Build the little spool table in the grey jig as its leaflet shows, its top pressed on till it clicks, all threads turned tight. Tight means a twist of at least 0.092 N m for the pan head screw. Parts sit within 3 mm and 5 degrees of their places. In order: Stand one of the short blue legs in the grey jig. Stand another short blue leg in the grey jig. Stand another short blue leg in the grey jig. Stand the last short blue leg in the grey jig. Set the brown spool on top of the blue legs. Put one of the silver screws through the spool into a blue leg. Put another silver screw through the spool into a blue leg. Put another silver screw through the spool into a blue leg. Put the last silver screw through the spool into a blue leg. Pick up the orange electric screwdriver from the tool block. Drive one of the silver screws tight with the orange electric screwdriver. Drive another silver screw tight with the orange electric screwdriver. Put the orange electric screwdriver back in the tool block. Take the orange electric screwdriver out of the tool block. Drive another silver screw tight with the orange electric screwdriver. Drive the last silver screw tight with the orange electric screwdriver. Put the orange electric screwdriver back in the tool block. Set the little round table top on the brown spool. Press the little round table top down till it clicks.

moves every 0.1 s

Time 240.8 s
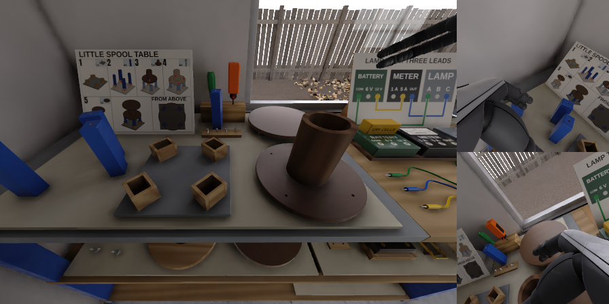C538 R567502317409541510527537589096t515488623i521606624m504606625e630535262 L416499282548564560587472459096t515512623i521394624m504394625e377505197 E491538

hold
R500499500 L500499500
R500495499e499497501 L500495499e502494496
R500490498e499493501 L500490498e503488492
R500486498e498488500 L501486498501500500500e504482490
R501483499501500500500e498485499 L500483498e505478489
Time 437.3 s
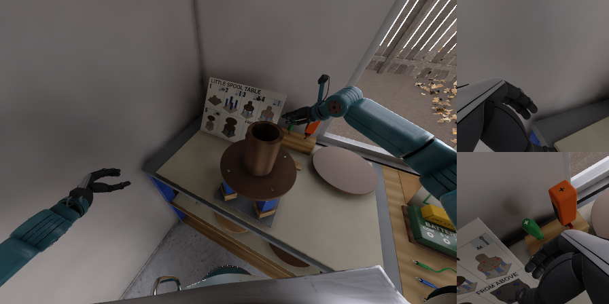C548 R563594382426546548565568535026t515526624i521567625m504568625e614562285 L404615323552557564578500437057t515489624i521417625m504417625e379579208 E494548

R529517478495521516500
R532520477494522515500
R534521475494522514500
R535523472494522513500
R535522470494522511500
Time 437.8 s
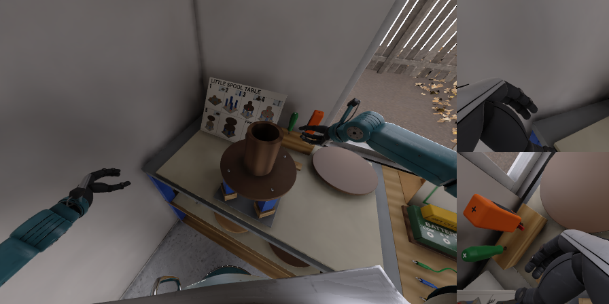C548 R580604370439534572552586504026t515526624i521567625m504568625e625561269 L404615323552557564578500437057t515489624i521417625m504417625e379579208 E494548

R528517475495517508500
R518512482496512506500e506503482
R513510486497509505500e499521481
R514511485497509504500e496529479
R517511482497510504500e494531476
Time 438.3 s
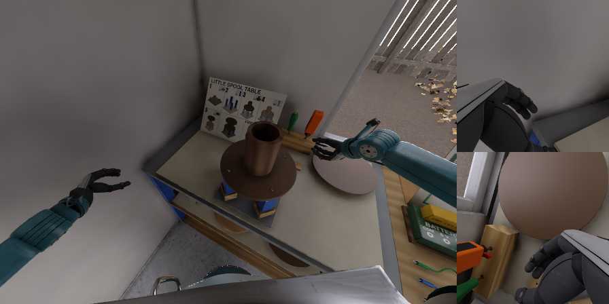C548 R591611360453533582540591486026t515526624i521567625m504568625e627566257 L404615323552557564578500437057t515489624i521417625m504417625e379579208 E494548

R521514476496513505500e488539469
R526517469495517506500e481545463
R530519462494520506500e475546460
R531519459494521506500e471542461
R531520458494521506500e468537463
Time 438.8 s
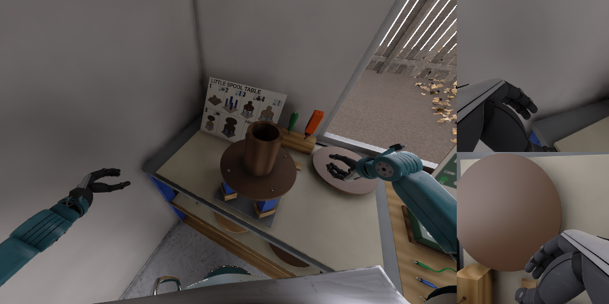C548 R606620343476537589523592468026t515526624i521567625m504568625e617587238 L404615323552557564578500437057t515489624i521417625m504417625e379579208 E494548

R530520457494520505500e467531467
R529519457494520505500e464528473
R528519458493520505500e460527480
R525523461494518504500e457526488
R522527466495516504500e457524495
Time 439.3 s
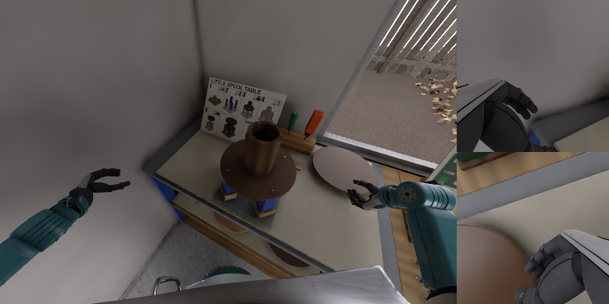C548 R623631320504547588501588453026t515526624i521567625m504568625e598602224 L404615323552557564578500437057t515489624i521417625m504417625e379579208 E494548

R515527477496511503500e463519502
R507524489498506501500e472513506
R502515498e484507506
R500506501500501500500
hold
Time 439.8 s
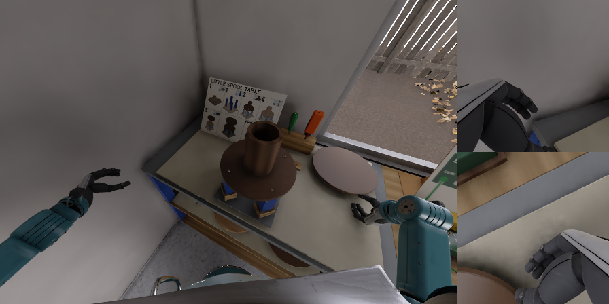C548 R627641313512550586493586450026t515526624i521567625m504568625e586608226 L404615323552557564578500437057t515489624i521417625m504417625e379579208 E494548

hold
hold
hold
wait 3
R502500509e497503513
R503500518e494505525
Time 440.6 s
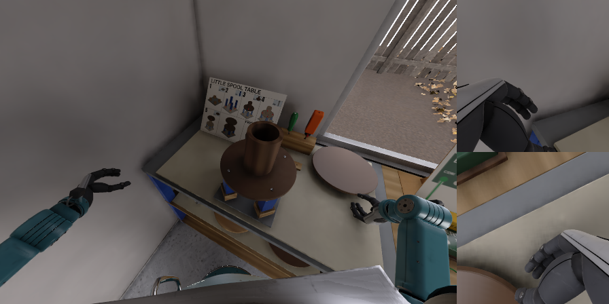C548 R628641315512550586493587450026t515526624i521567625m504568625e585608228 L404615323552557564578500437057t515489624i521417625m504417625e379579208 E494548

R504501524e493505532
R504501526t500503500i500498500m500498500e493504533
R503500525502500500500t500504499i500497499m500499500e492503530
R503499522504500499500t501511497i500493498m500497499e493501521
R502497514509500498500t501517495i500489497m500495498e492502505
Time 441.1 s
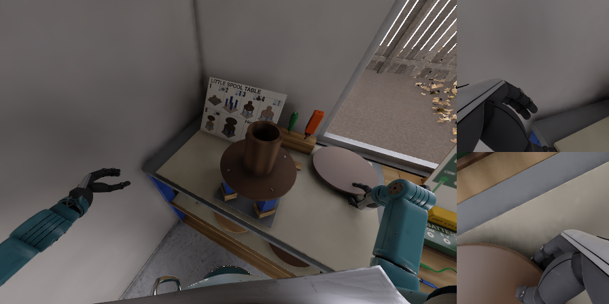C548 R629641327512548587493588453021t516530623i521565625m504567625e582610242 L404615323551557564578500437057t515489624i521417625m504417625e379579208 E494548

R501495507513500498500t501517495i500488497m500495498e489503492
R500495502515501498500m500496499e487504486
R500495502516500498500i499490497m500496499
R501496501514500498500t502521490i499481492m500492497
R501496500513500498500t504530484i499476489m501490496
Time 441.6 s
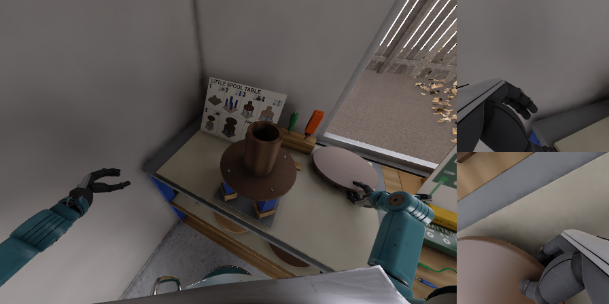C548 R630638330513524596496597476007t516539622i521561624m504561623e576612237 L404615323552557564578500437057t515489624i521417625m504417625e379579208 E494548

R500497500512500498500t504530483
R499498500512500498500t505532482i500475489m501490497
R500498500511500498500t506533481i502475489
R500498500511500498500t506534481
R500497501510500498500t506535480
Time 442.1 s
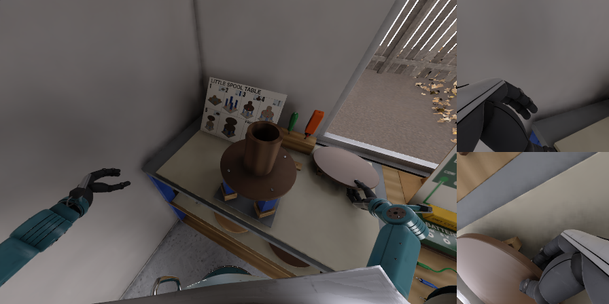C548 R630636330514503599499600497006t516538623i521559624m505559623e571612233 L404615323552557564578500437057t515489624i521417625m504417625e379579208 E494548

R500496500509500499500
R500496500508500499500e500499492
R500496500508500498500e503499489
R500489500510500498500t504537478i498478490e506498485
R500481499511500498500e508497483
